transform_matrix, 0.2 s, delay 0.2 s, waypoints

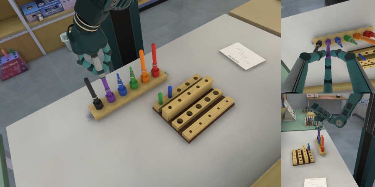R 315 -300 171, 0 0 -100, 71 71 0, 12, tips 0 -14 152, 13 7 152, -13 7 152. Camera 746 -411 546, -56 31 -77, 59 80 -11
matrix: -0.706 0.708 -0.002 0.315 0.708 0.706 -0.003 -0.300 -0.001 -0.004 -1.000 0.171; gripper: 0.012; thumb: 0.000 -0.014 0.152; index: 0.013 0.007 0.152; middle: -0.013 0.007 0.152

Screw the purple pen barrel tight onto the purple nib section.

matrix: -0.997 0.073 -0.001 0.315 0.073 0.997 -0.001 -0.300 0.001 -0.001 -1.000 0.170; gripper: 0.018; thumb: 0.000 -0.017 0.152; index: 0.015 0.009 0.152; middle: -0.016 0.009 0.152
